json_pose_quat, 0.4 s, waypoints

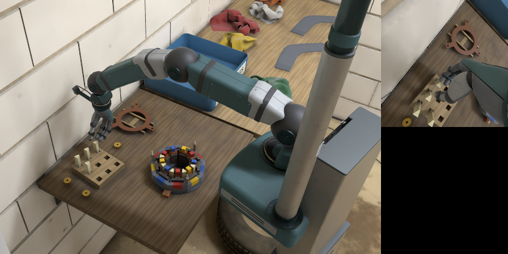R 685 211 99, -8 60 -80, 11 -79 -60, 26, tips 15 26 124, 24 67 126, 6 67 125. Base. Camera -300 812 1214, 48 -55 -68, -72 -70 5
{"arm": {"position": [0.685, 0.211, 0.099], "rotation": [0.316, -0.946, -0.065, 0.022], "gripper": 0.026, "thumb": [0.015, 0.026, 0.124], "index": [0.024, 0.067, 0.126], "middle": [0.006, 0.067, 0.125]}, "base": [0.000, 0.000, 0.000]}

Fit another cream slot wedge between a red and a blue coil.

{"arm": {"position": [0.686, 0.211, 0.074], "rotation": [0.317, -0.946, -0.069, 0.021], "gripper": 0.020, "thumb": [0.015, 0.031, 0.124], "index": [0.024, 0.061, 0.126], "middle": [0.006, 0.063, 0.125]}, "base": [0.000, 0.000, 0.001]}
